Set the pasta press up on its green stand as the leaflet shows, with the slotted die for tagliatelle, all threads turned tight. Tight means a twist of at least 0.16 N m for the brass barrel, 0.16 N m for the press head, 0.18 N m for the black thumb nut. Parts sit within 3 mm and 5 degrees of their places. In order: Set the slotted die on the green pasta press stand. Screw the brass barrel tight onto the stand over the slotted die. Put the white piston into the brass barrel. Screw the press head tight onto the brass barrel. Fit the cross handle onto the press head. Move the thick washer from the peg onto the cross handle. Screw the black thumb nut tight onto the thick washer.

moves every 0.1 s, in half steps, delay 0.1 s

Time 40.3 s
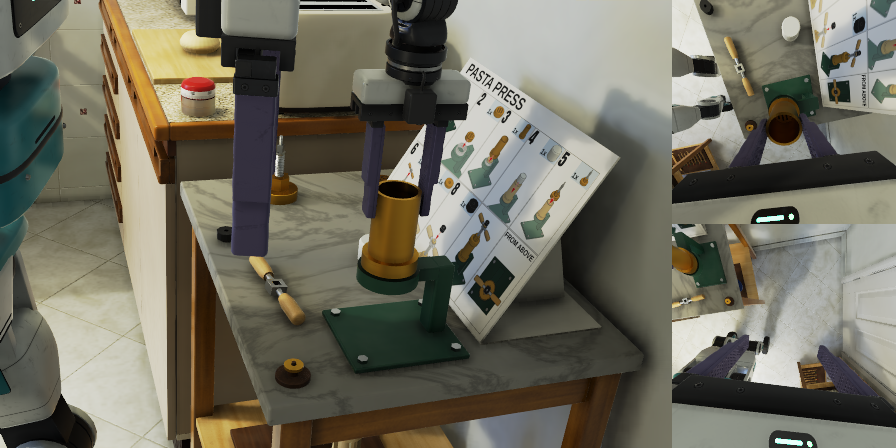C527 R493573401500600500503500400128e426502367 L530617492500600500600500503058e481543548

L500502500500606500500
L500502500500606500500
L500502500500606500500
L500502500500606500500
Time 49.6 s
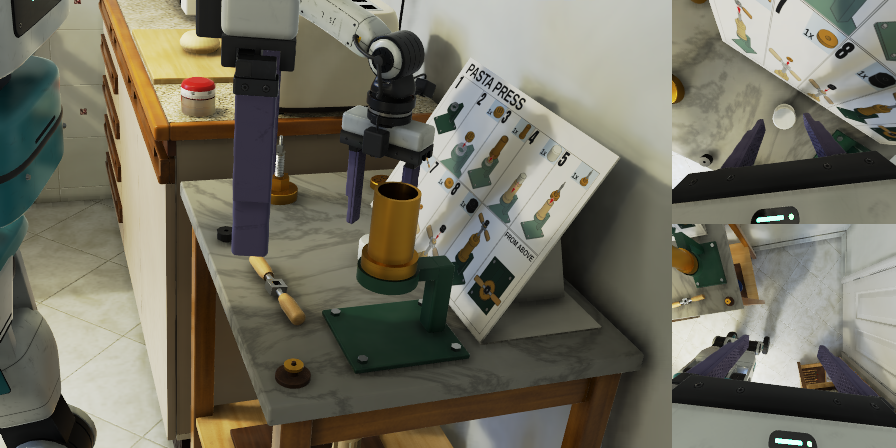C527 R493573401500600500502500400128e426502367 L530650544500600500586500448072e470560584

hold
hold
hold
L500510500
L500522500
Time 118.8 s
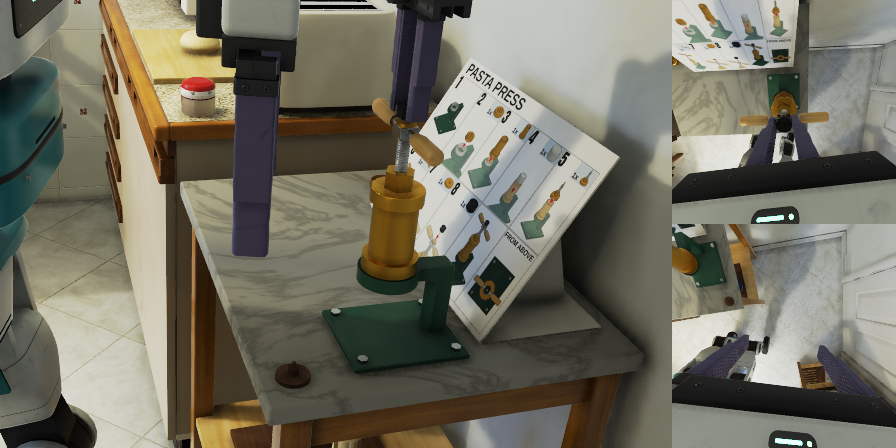C527 R493573401500600500502500400128e426502367 L530585492501600500521500402029e479533545

L498502499500606500500
L498502499500600500510
L498502499500566500500
L498502501500530500500
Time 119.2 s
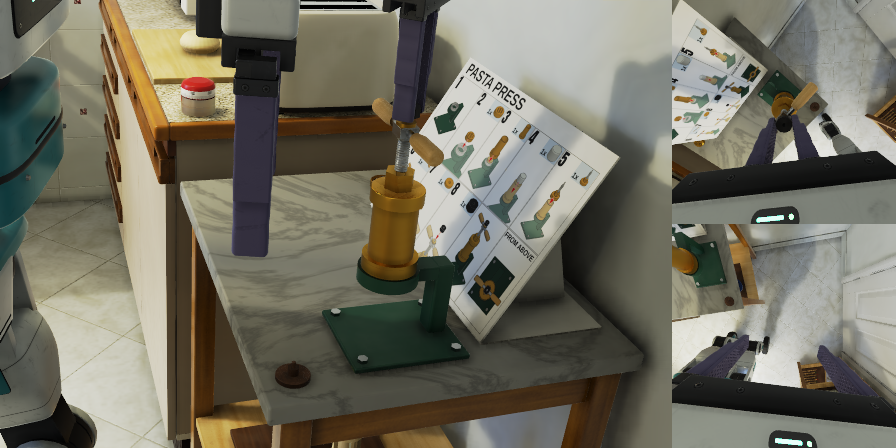C527 R493573401500600500502500400128e426502367 L530585492501600500448500415029e479534546

L500500500500510500500
hold
L500500500500500500500
hold
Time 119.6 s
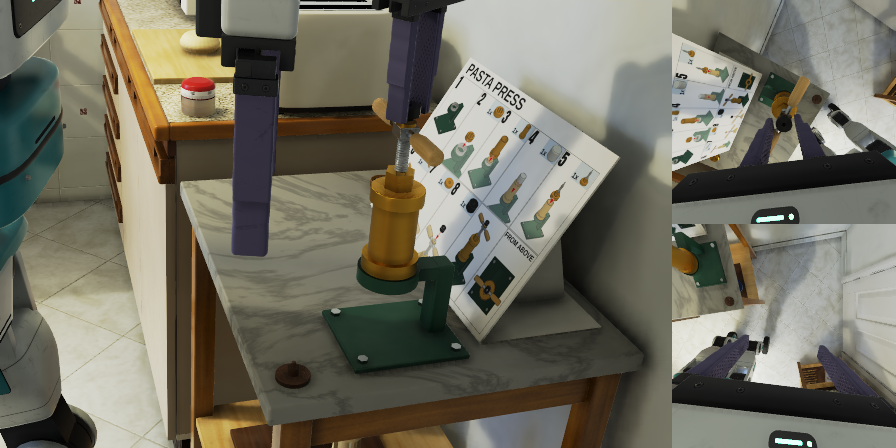C527 R493573401500600500502500400128e426502367 L530585492500600500441500419039e479534546

L500500500
hold
hold
L500500500500454500500
L500500500500410500500
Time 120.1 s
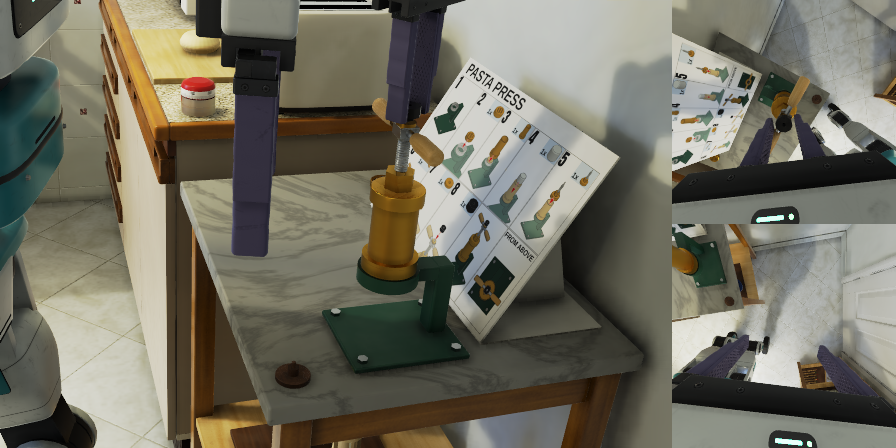C527 R493573401500600500502500400128e426502367 L530585492500600500446500416039e479534546

L500500500500396500500
L500500500500394500500e498490499
L500500500500394500500
L500498500498396499500
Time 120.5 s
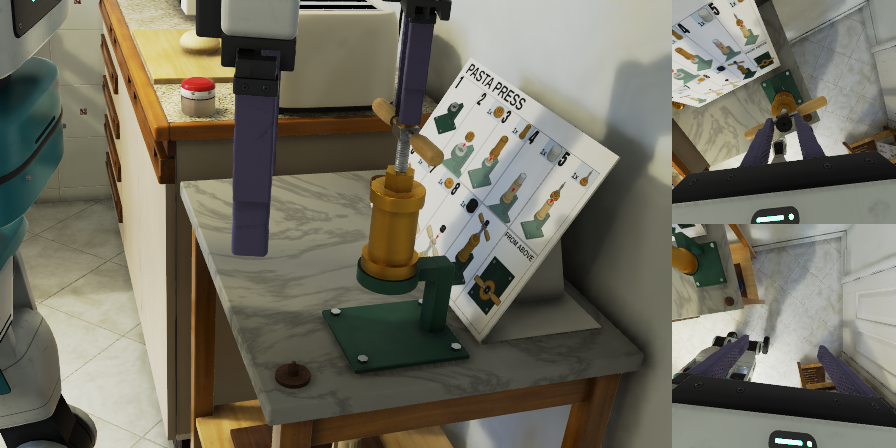C527 R493573401500600500503500400128e426502367 L530585492501600500532500405039e479532545

L500500500498396499500
L500500500499394502500
L500500500499394502500
L500500500500396500500
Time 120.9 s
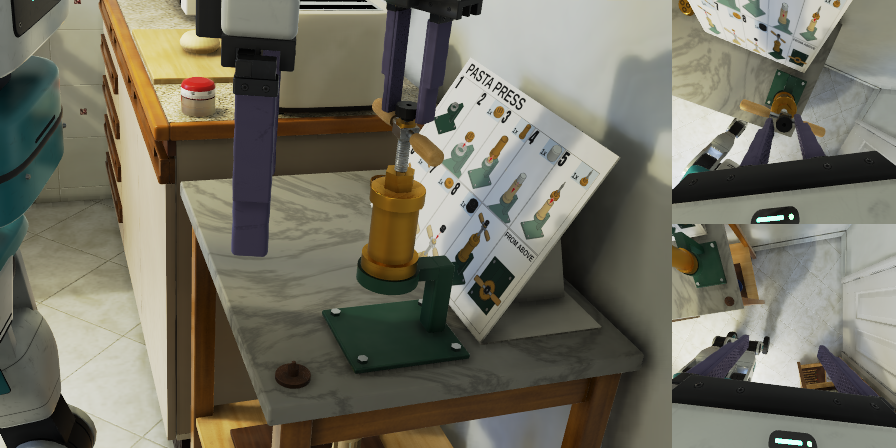C527 R493573401500600500502500400128e426502367 L530585492500600500586500450039e479531545

L500500500501394498500
L500498500500394500500
L500500500500396500500
L500500500500396500500
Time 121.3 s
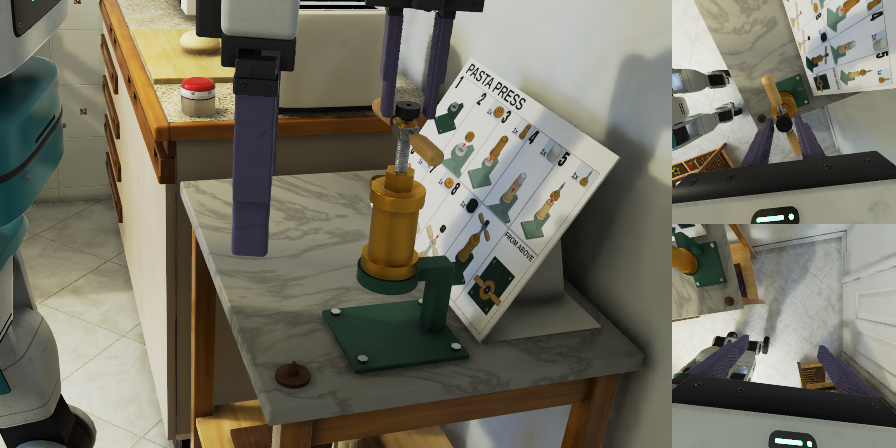C527 R493573401500600500502500400128e426502367 L530585492500600501596500528039e478531545

L500500500498394499500
L500500500500394500500
L500500500500394500500
L501500498500394500500
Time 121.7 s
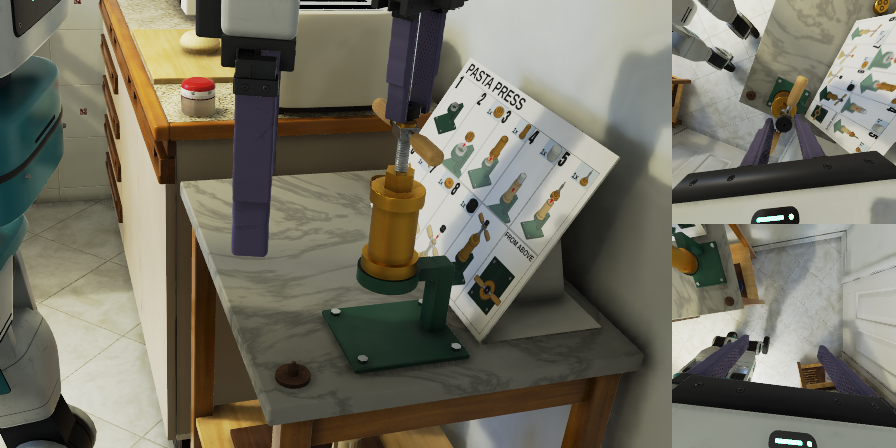C527 R493573401500600500502500400128e426502367 L530585492499600500545500589039e478530545

L500500500500396500500
L500498500500396500500e496488501
L500498500500394500500
L500500500500394500500
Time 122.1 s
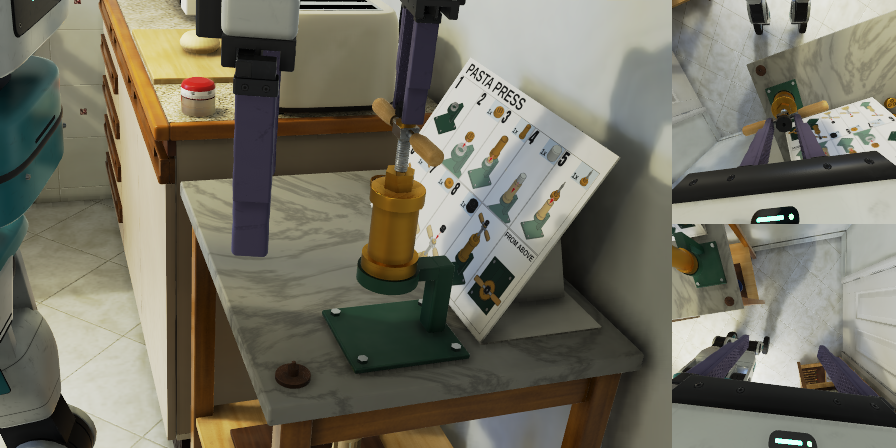C527 R493573401500600500502500400128e426502367 L530584492500600500456500590039e478528545

L500500500500396500500
L499500502500396500500
L500500500500394500500
L500500500500400500492
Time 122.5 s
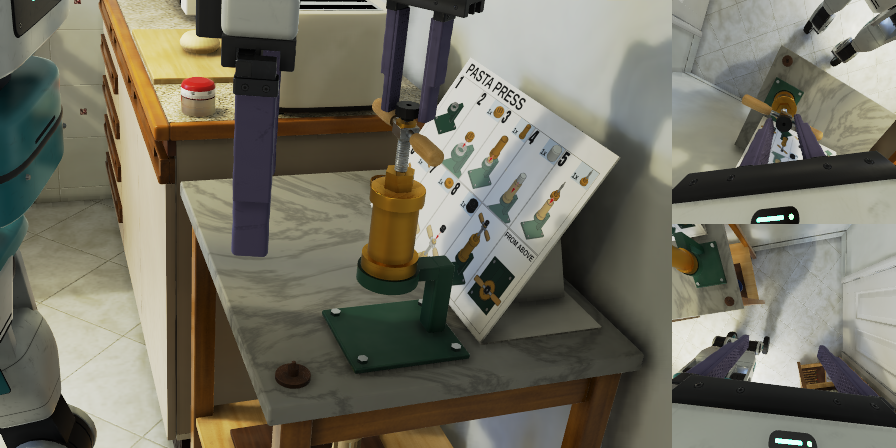C527 R493573401500600500502500400128e426502367 L530585492500600499408500540039e477526545

L500500500500434500500
L500500500500470500500
hold
hold
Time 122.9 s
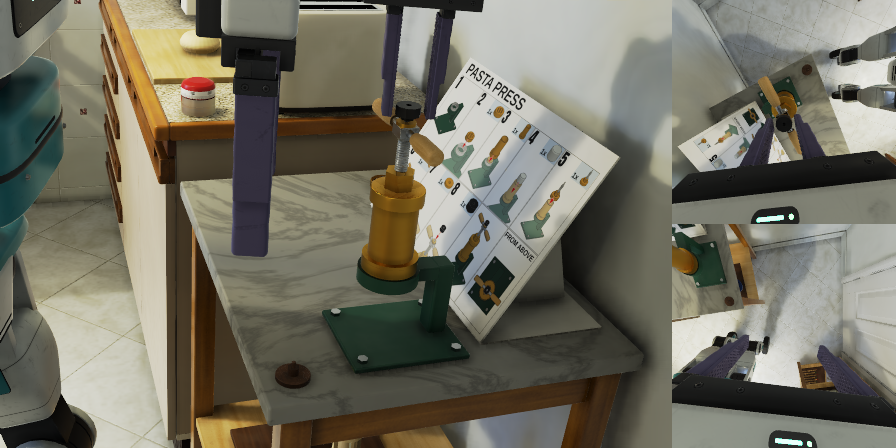C527 R493573401500600500502500400128e426502367 L530585492500600500400500498031e477526545

L500500500500500500492
hold
hold
hold
L500500500500546500492
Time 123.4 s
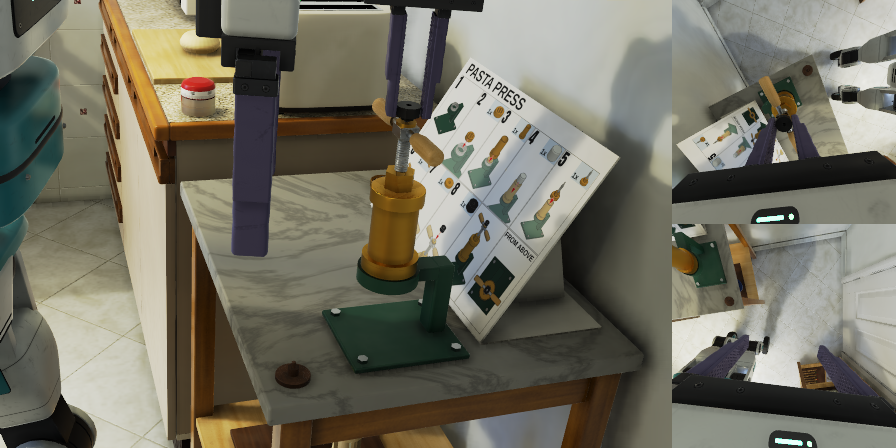C527 R493573401500600500502500400128e426502367 L530585492500600500400500498029e477526545

L500500500500590500500
L500500500500604500500
L500500500500606500500
L500500500500606500500
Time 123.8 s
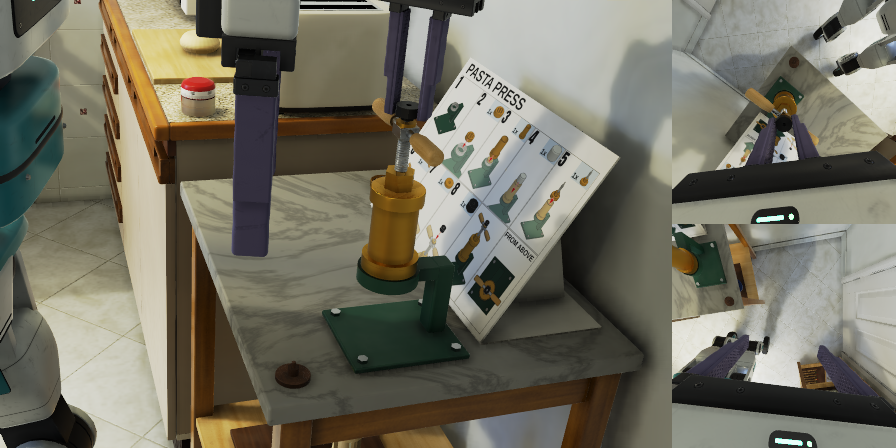C527 R493573401500600500502500400128e426502367 L530585492500600500419500559029e478527545

L500500500502606501500
L500500500502606501500
L500500500500604500500
L500500500500604500500
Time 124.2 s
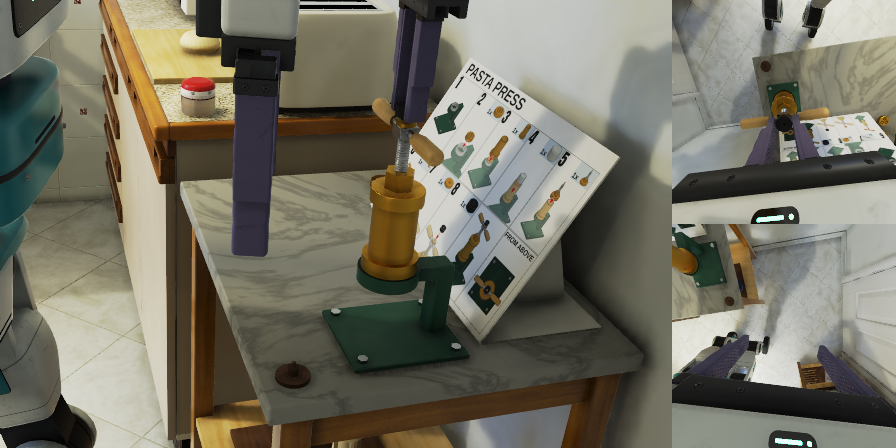C527 R493573401500600500502500400128e426502367 L530585492500600500488500599029e478529545

L500500500500606500500
L500500500500606500500
L500500500500606500500
L500500500500606500500
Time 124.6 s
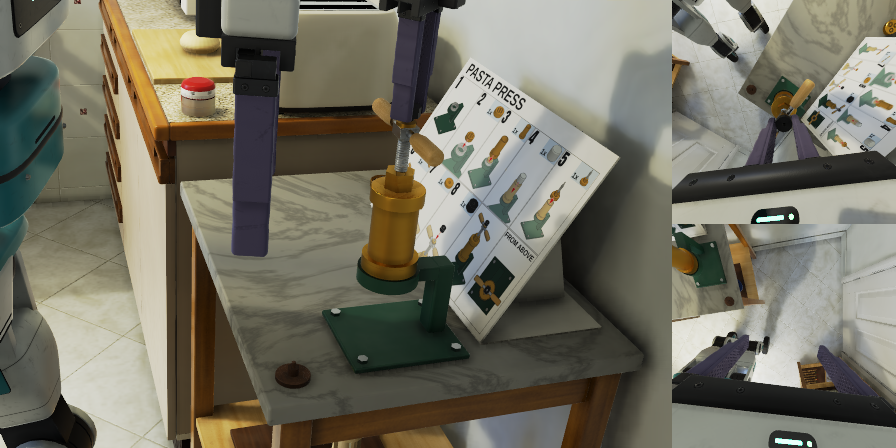C527 R493573401500600500502500400128e426502367 L530585492500600500564500577029e478530545

L500500500500606500500
L500500500500606500500
L500500500500606500500
L500500500500604500500
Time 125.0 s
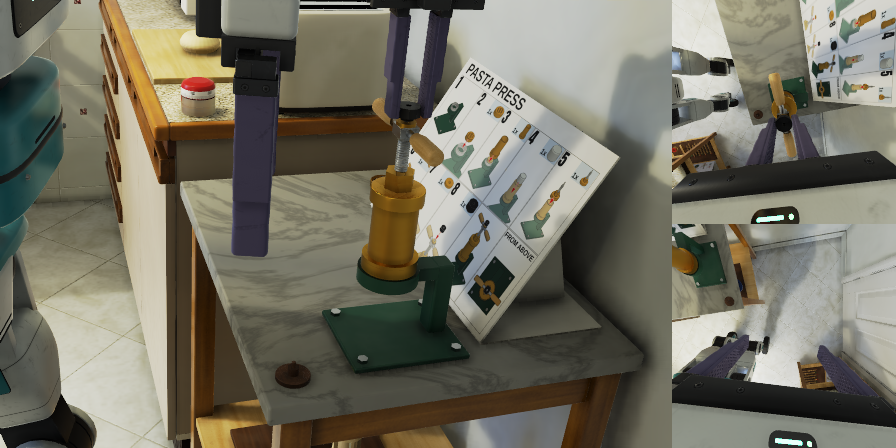C527 R493573401500600500502500400128e426502367 L530585492500600500600500506029e479531545

L500500500500604500500
L500500500500606500500
L500500500500606500500
L500500500500606500500
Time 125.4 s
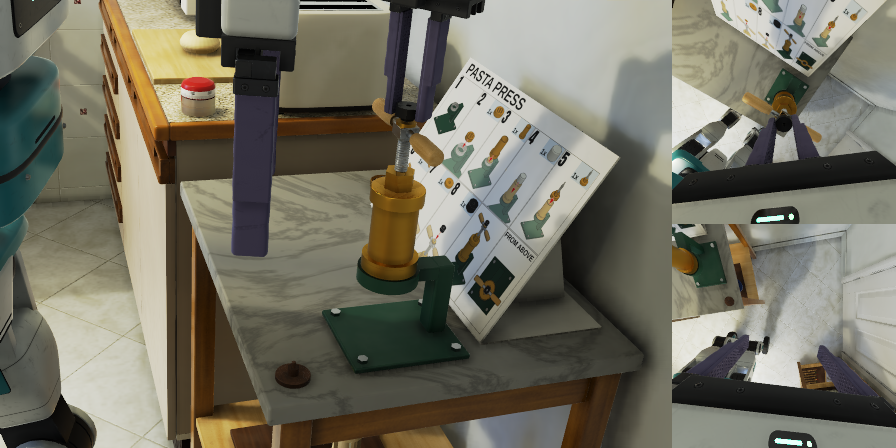C527 R493573401500600500502500400128e426502367 L530585492500600500573500431029e479532545

L500500500500606500500
L500500500500606500500
L500500500500606500500
L500500500500606500500
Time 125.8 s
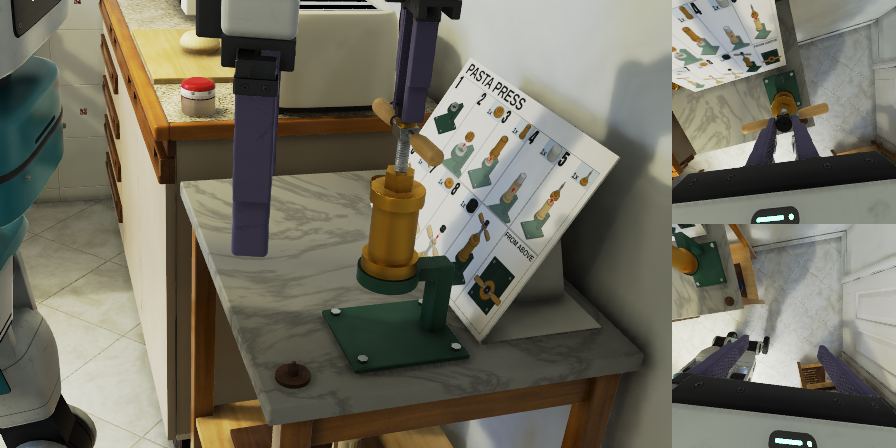C527 R493573401500600500502500400128e426502367 L530585492500600500489500401029e479533545

L500500500500598500510
L500500500500566500500
L500500500500530500500
L500500500500510500500
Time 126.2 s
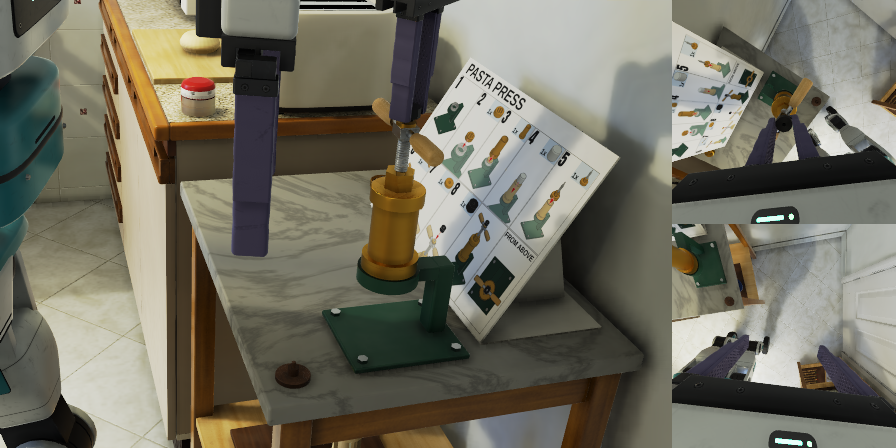C527 R493573401500600500502500400128e426502367 L530585492500600500443500418029e479534545

hold
hold
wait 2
L500500500500456500500
L500500500500412500500
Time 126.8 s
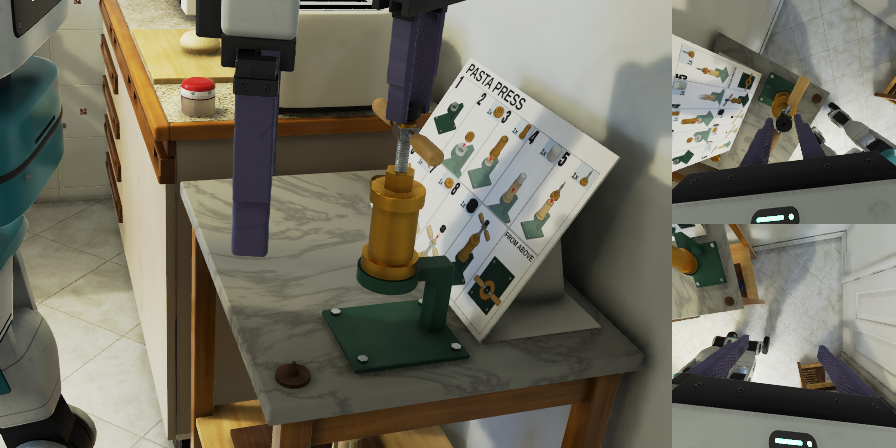C527 R493573401500600500502500400128e426502367 L530585492500600500453500412039e479533545

L500500500500400500500
L500500500500398500500
L500500500500398500500
L500500500498398499500
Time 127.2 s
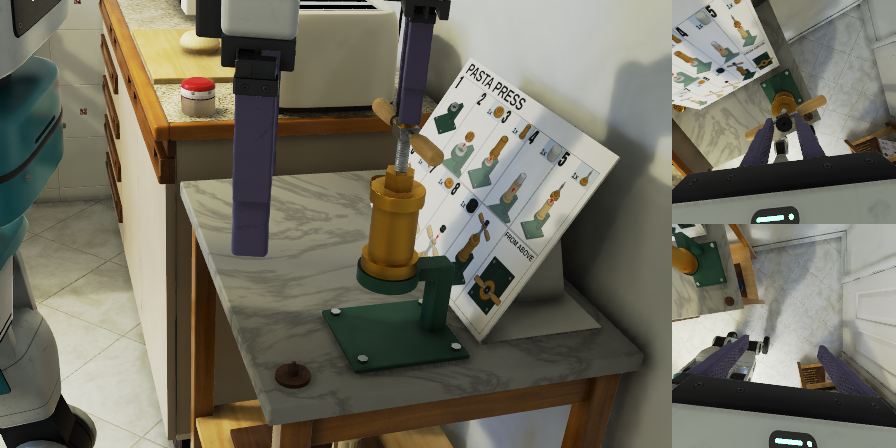C527 R493573401500600500502500400128e426502367 L530585492500600500519500402039e479533545

L500500500498398499500e497488505
L500500500500398500500
L500498500500398500500
L500500500500398500500
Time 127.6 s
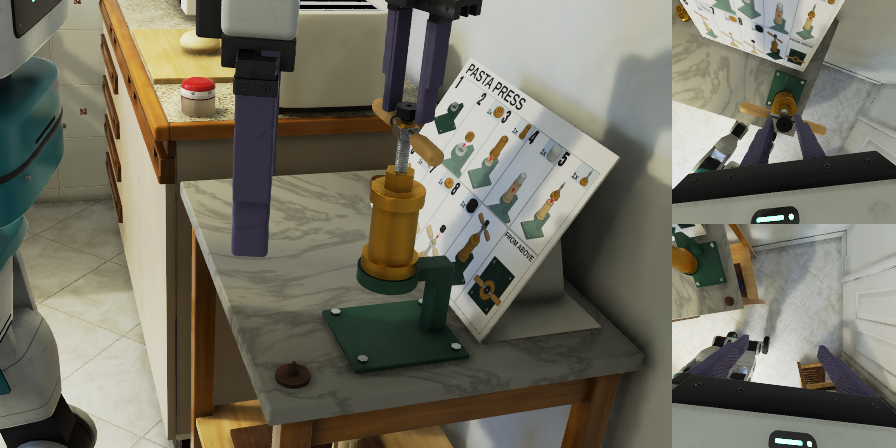C527 R493573401500600500502500400128e426502367 L530585492500600500583500444039e478531545

L500500500500398500500
L500500500500398500500
L500500500500398500500
L500500500498400499500
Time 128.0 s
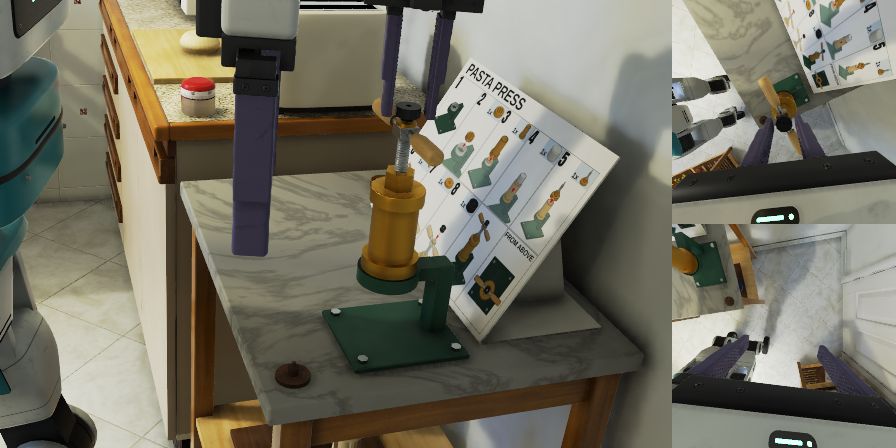C527 R493573401500600500502500400128e426502367 L530585492500600501598500520039e478530545

L500500500498400499500
L500500500500398500500
L500500500500398500500
L500500500500398500500
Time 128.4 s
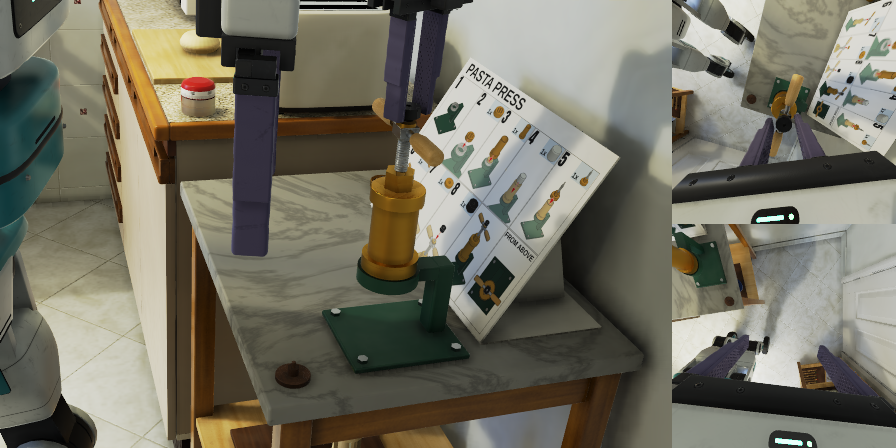C527 R493573401500600500502500400128e426502367 L530585492500600500547500588039e478529545

L500500500500398500500
L500500500500398500500
L500500500500398500500
L500500500500398500500
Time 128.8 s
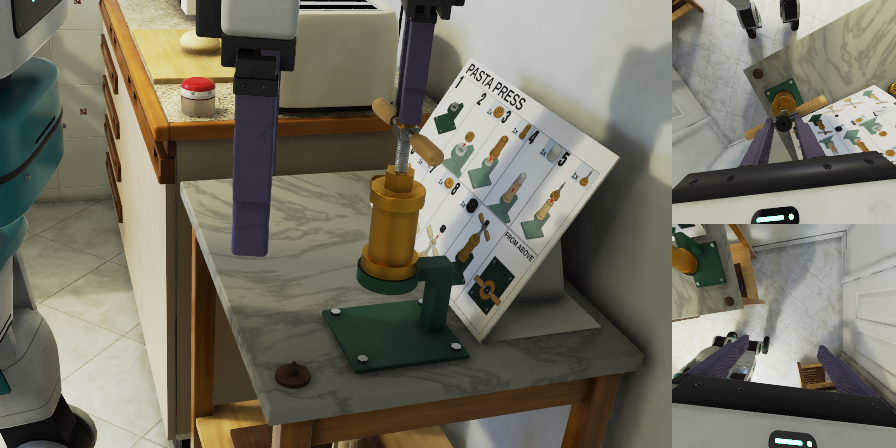C527 R493573401500600500502500400128e426502367 L530585492500600500479500598039e478528545

L500500500500398500500
L500500500500398500500
L500500500500398500500
L500500500500406500492
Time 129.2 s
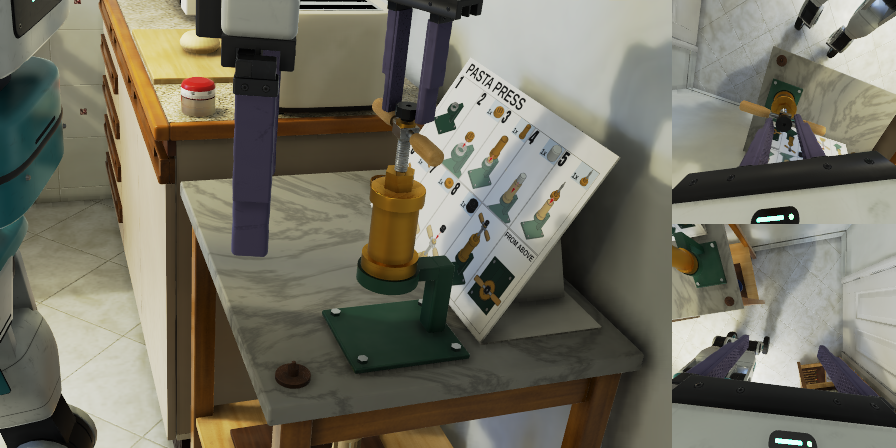C527 R493573401500600500502500400128e426502367 L530585492500600500416500554039e477527545

L500500500500438500500
L500500500500470500500
hold
L498500499500498500492
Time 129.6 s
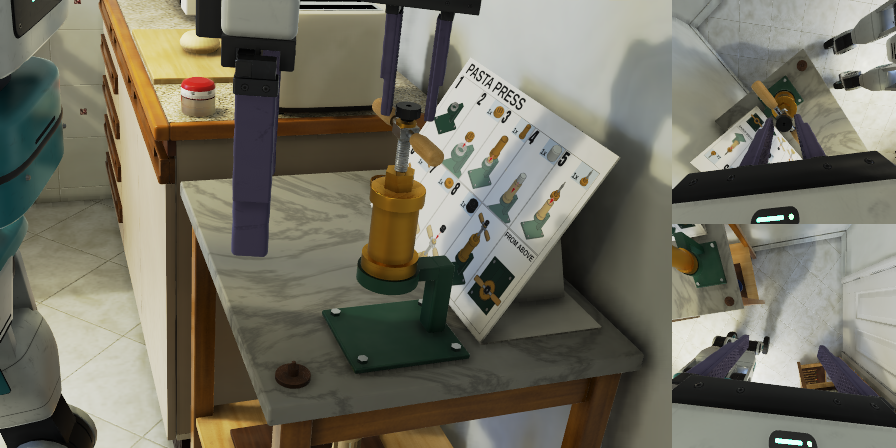C527 R493573401500600500502500400128e426502367 L530585492500600500401500516031e477526545

hold
L500500500500500500492
hold
hold
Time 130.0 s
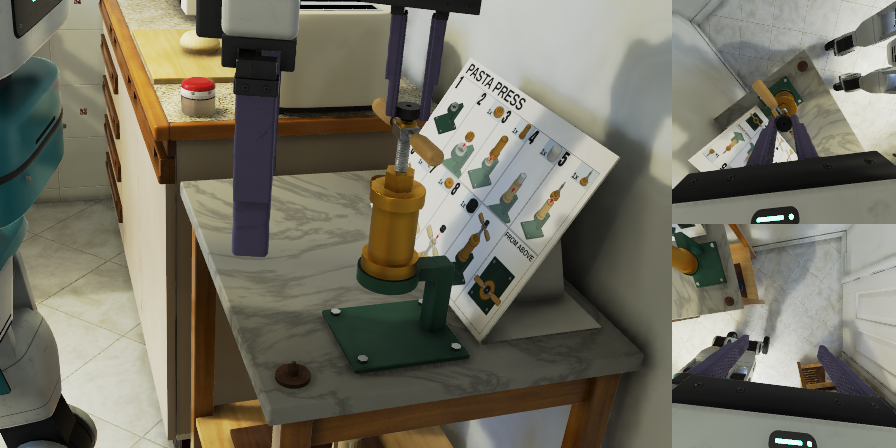C527 R493573401500600500502500400128e426502367 L530585492500600500401500516027e477526545

L500500500500544500500
L500500500500588500500
L500500500500602500500
L500500500500602500500
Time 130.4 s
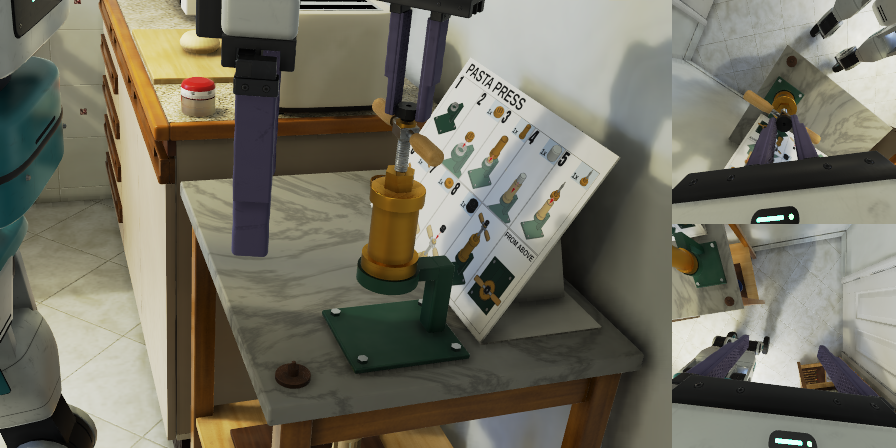C527 R493573401500600500502500400128e426502367 L530585492500600500423500564027e477527545

L500500500500602500500
L500500500502602501500
L500500500502602501500
L500500500500602500500
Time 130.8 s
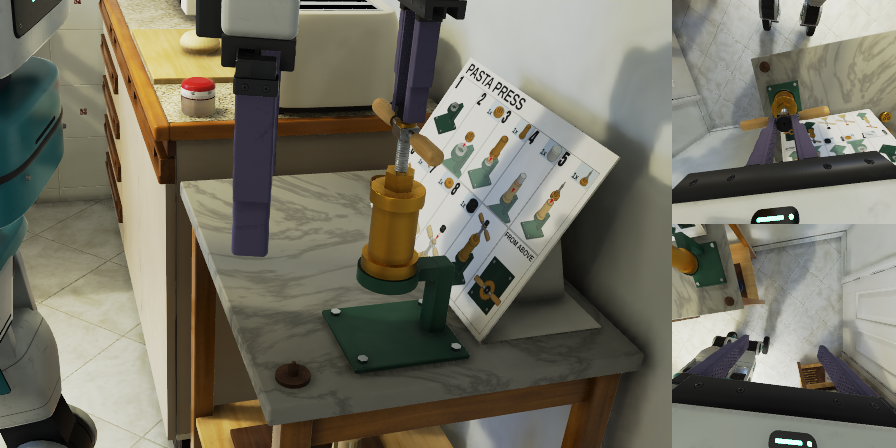C527 R493573401500600500502500400128e426502367 L530585492500600500491500600027e478529545

L500500500500602500500
L500500500502602501500
L500500500500602500500
L500500500500602500500
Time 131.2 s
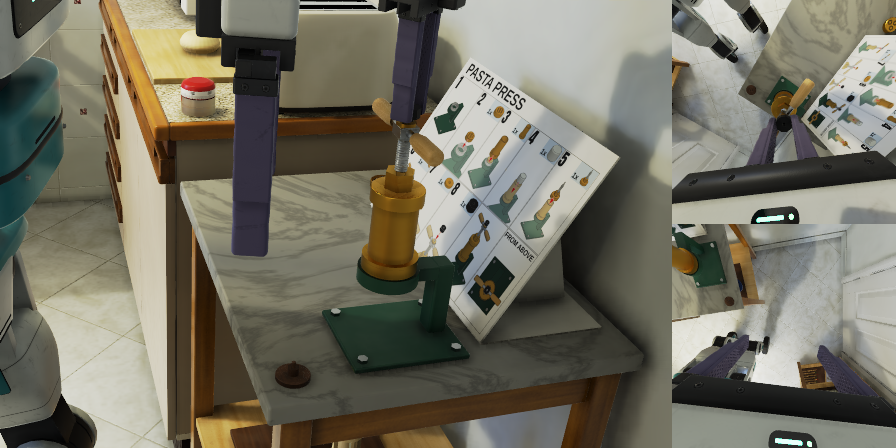C527 R493573401500600500502500400128e426502367 L530585492500600500565500576027e478530545

L500500500500602500500
L500500500500602500500
L500500500501602498500
L500500500501602498500
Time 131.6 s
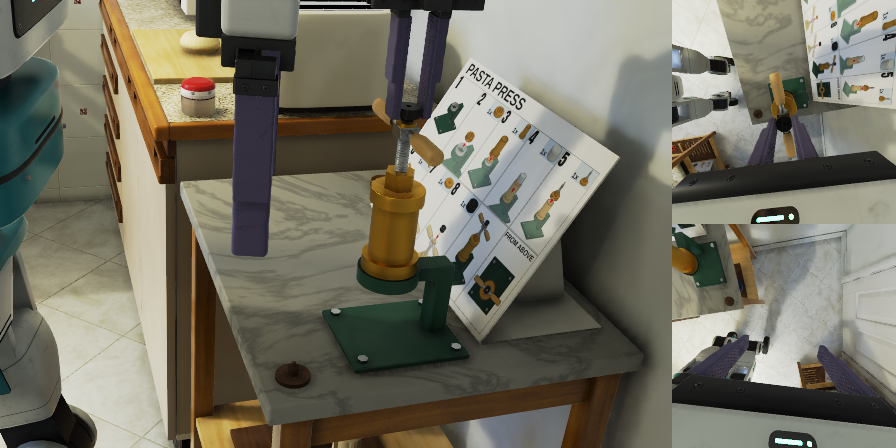C527 R493573401500600500502500400128e426502367 L530585492500600500600500508027e479531545

L500500500500602500500
L500500500500602500500
L500500500501602498500
L500500500500602500500
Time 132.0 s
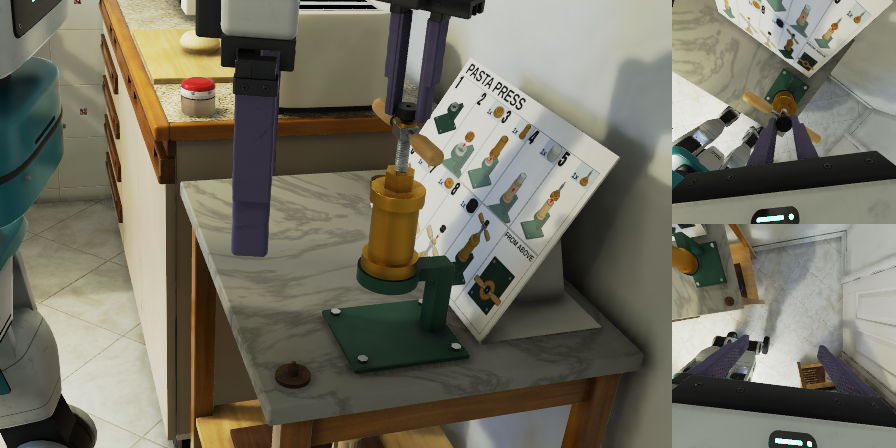C527 R493573401500600500502500400128e426502367 L530585492500600500569500428027e479532545

L500500500500602500500
L500500500500602500500
L500500500500602500500
L500500500500602500500
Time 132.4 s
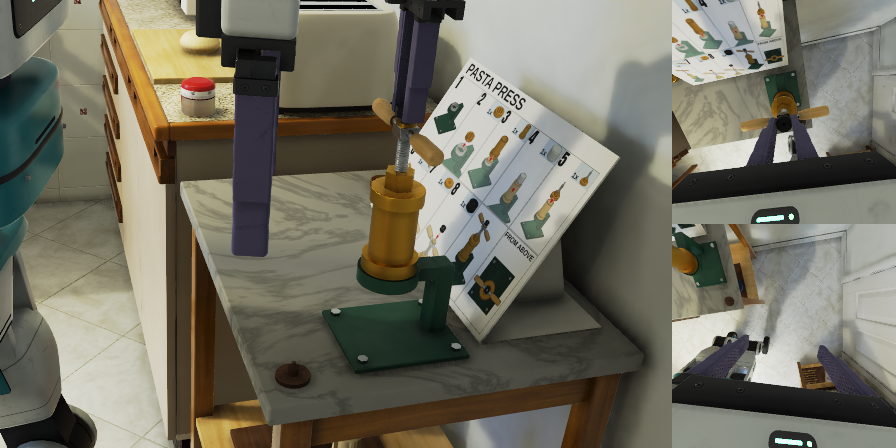C527 R493573401500600500502500400128e426502367 L530585492500600500507500400027e479533545

L500500500500602500500
L500500500500596500512
L500500500500564500500
L500500500500530500500
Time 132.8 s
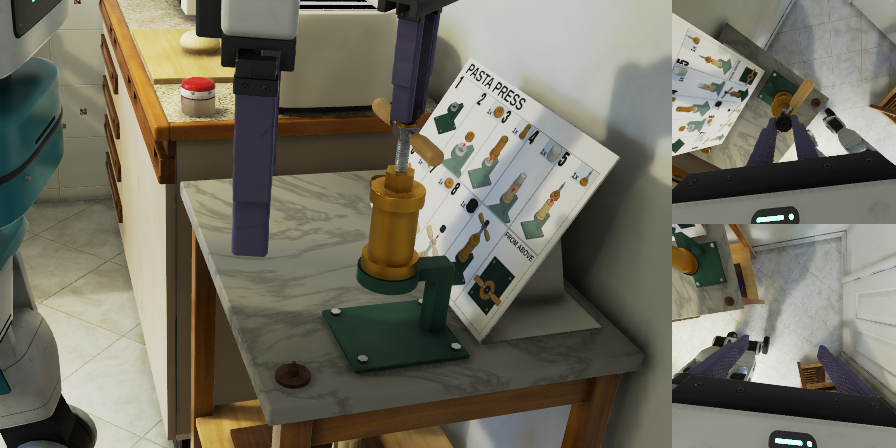C527 R493573401500600500502500400128e426502367 L530585492500600500444500417027e479534545

hold
L500500500500502500500
hold
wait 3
L500500500500456500500
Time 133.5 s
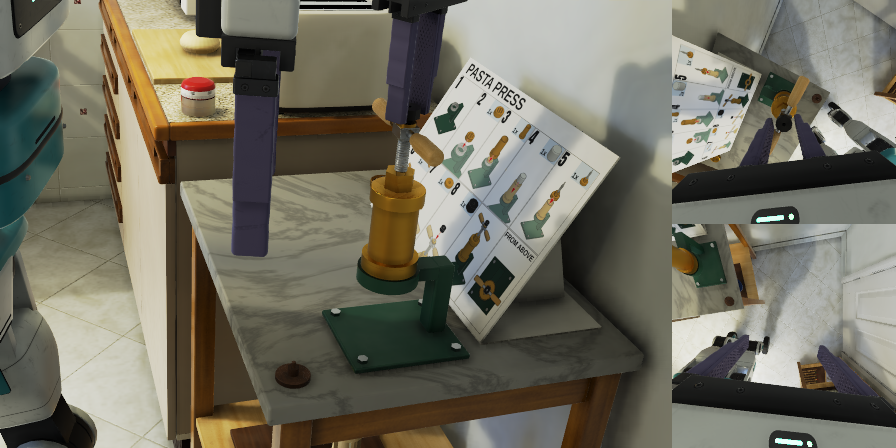C527 R493573401500600500502500400128e426502367 L530585492500600500440500420039e479534545

L500500500500412500500
L500500500500398500500
L500500500500398500500
L500500500500398500500
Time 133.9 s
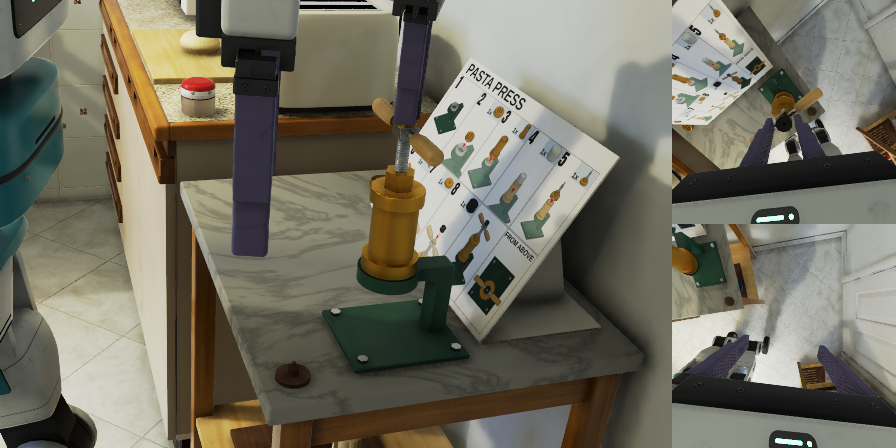C527 R493573401500600500502500400128e426502367 L530585492500600500499500400039e479533545

L500500500500398500500e498490501
L500500500500398500500
L500500500500398500500
L500500500498398499500
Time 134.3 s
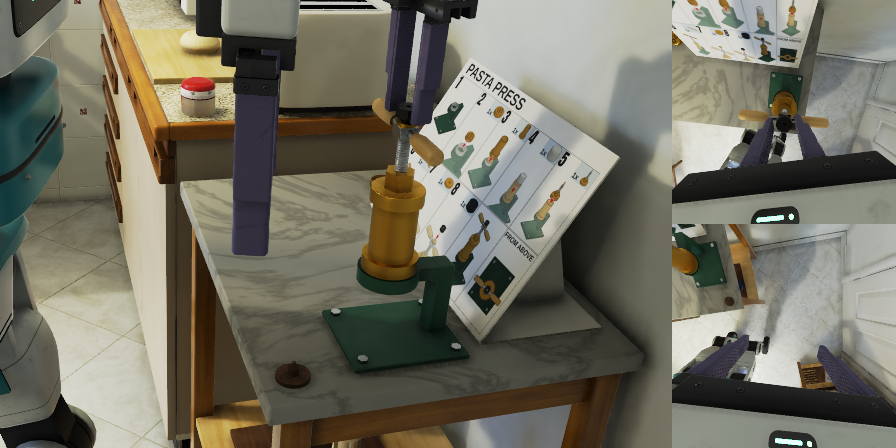C527 R493573401500600500502500400128e426502367 L530585492500600500577500436039e479532545

L500498500500398500500
L500498500500398500500
L500500500500398500500
L500500500500398500500
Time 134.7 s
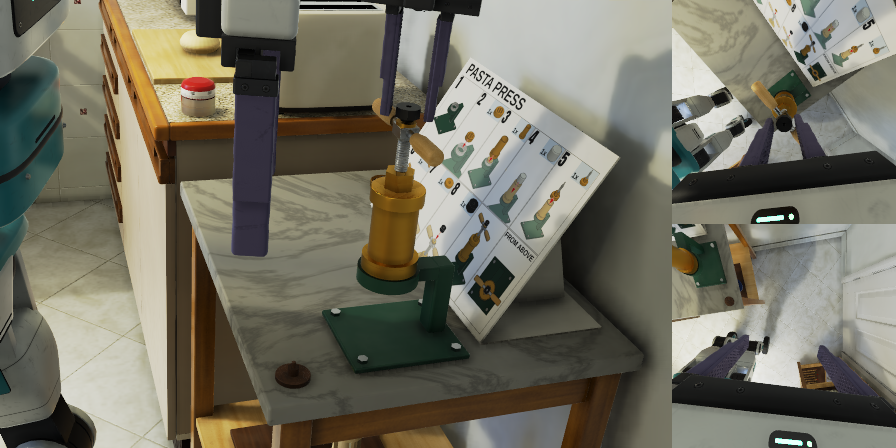C527 R493573401500600500502500400128e426502367 L530585492500600500600500500039e479531545

L500500500500398500500
L500500500500400500500
L500500500501398498500
L500500500501398498500
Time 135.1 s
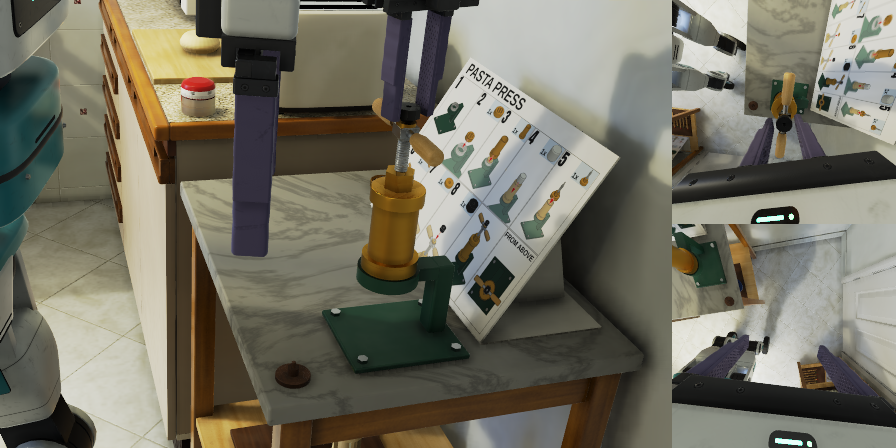C527 R493573401500600500502500400128e426502367 L530585492500600500571500571039e478530545

L500500500500398500500
L500500500500398500500
L500500500500398500500
L500500500500398500500
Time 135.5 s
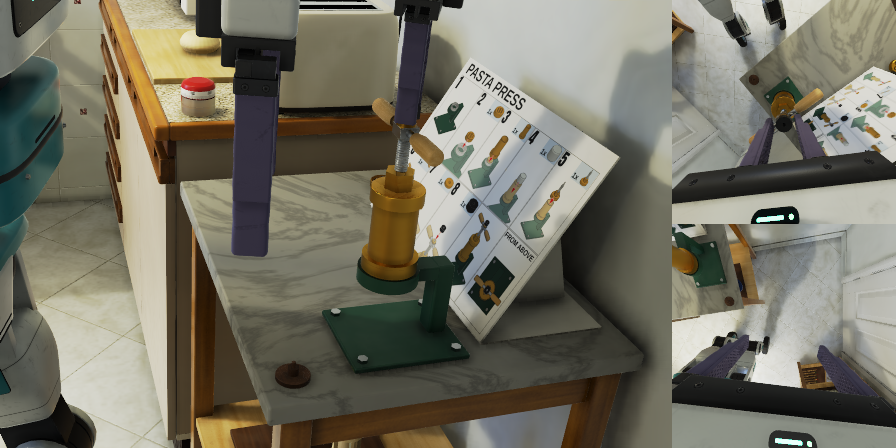C527 R493573401500600500502500400128e426502367 L530585492500600500499500600039e478529545

L500500500500398500500
L501500498500398500500
L500500500500398500500e496488501
L500500500500398500500
